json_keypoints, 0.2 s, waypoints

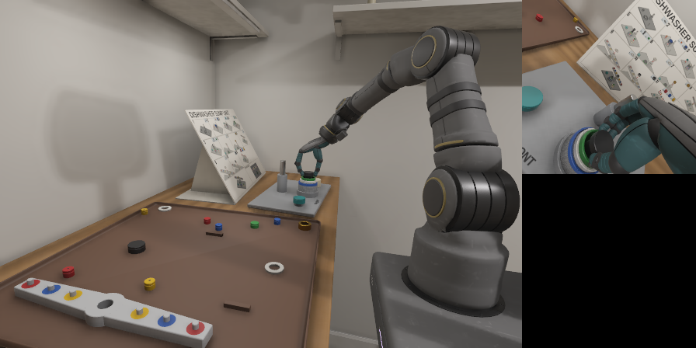R 351 -365 86, -1 0 -100, 100 -7 -1, 25, tips 11 19 104, 20 56 105, 5 56 106. Base. Camera 260 514 283, 26 -94 -23, -96 -27 3
{"arm": {"points": [351.8, -364.8, 205.7, 328.5, -363.0, 85.8, 373.3, -366.2, 85.5], "thumb": [11.4, 18.5, 104.4], "index": [20.1, 55.9, 105.3], "middle": [5.2, 56.1, 105.9]}, "base": [0.0, 0.0, 0.000]}

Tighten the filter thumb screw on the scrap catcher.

{"arm": {"points": [351.9, -363.9, 205.4, 338.7, -355.6, 85.5, 363.4, -371.9, 85.3], "thumb": [14.5, 37.6, 99.4], "index": [19.1, 48.3, 103.4], "middle": [5.0, 46.3, 102.2]}, "base": [-0.1, 0.1, 0.000]}
